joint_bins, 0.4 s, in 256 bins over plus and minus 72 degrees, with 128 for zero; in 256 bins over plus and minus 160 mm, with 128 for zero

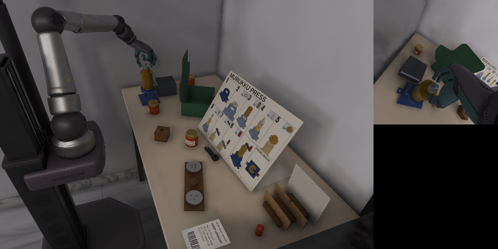R joints -88 29 -42 82 -15 58 69, 422 408 207, 0 0 -100, 98 -17 0, 40, tips 15 19 124, 24 74 125, 6 74 125, -10 40 63, -21 39 59. Torso joints 556. Base. Camera 213 -826 731, 27 76 -59, 94 -33 1

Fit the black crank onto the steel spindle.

139 119 130 118 130 135 107 77 129 136 127 127 123 127 128 123 127 128 129 129 128 128 128 128 128 128 128
